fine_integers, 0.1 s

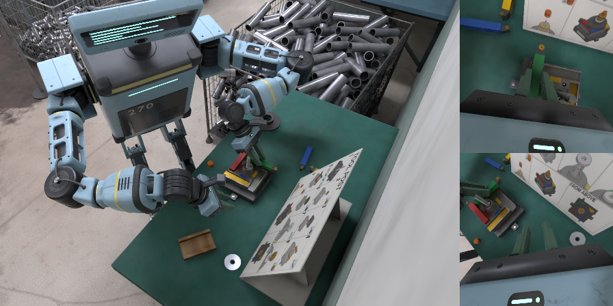R 576 40 150, 10 64 -76, 99 -15 0, 25. L 443 246 82, 51 27 -81, 47 -88 1, 20. Base. Camera 1042 -206 1003, -56 31 -76, 49 87 -1
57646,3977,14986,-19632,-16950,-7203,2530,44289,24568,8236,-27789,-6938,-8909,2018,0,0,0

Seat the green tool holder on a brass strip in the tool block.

57621,3954,14981,-19630,-16950,-7204,2530,44294,24568,8069,-27778,-6940,-8928,0,-21,3,2
